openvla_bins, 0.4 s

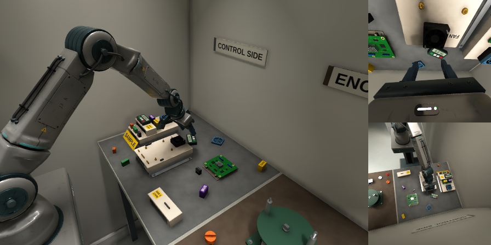R 18 35 1015, 35 58 74, -69 -37 62, 59. Camera 670, -2 -85 -53

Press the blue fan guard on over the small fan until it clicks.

197 122 153 128 98 109 159
